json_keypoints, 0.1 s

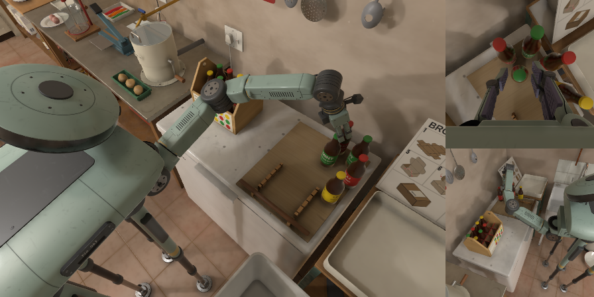R 723 -465 214, 31 -28 -91, -67 -74 0, 46. Base. Camera 42 -525 945, 44 40 -81, 58 -81 -8
{"arm": {"points": [685.2, -431.1, 323.1, 744.6, -440.8, 214.2, 700.4, -489.5, 214.3]}, "base": [0.0, 0.0, 0.000]}

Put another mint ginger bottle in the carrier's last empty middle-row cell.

{"arm": {"points": [685.0, -430.7, 301.7, 744.4, -440.6, 192.8, 700.0, -489.2, 192.9]}}
